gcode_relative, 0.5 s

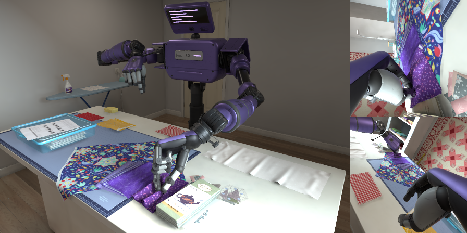R 581 -83 244, 0 18 -98, 88 46 8, 25, tips 26 46 218, 37 118 220, 2 76 129, -18 70 116, -38 68 104. L 1117 564 33, 68 20 -71, -31 95 -3, 0, tips 25 -76 217, 28 -100 219, 11 -79 109, -18 -76 98, -39 -73 89. Camera 1711 1101 591, -74 -59 -32, -62 79 -2

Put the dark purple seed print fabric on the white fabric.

T1 G91 G1 X0.0 Y0.0 Z0.0 A0.0 B0.0 C0.0 S24.6
T2 G91 G1 X1.6 Y-2.1 Z1.7 A0.0 B0.0 C0.0 S32.3
T2 M100 (thumb) -1.1 48.2 5.0
T2 M100 (index) -3.4 -35.4 3.9
T2 M100 (middle) 0.3 2.3 12.4
T2 M100 (ring) 1.0 4.2 11.9
T2 M100 (little) 0.6 4.3 10.0
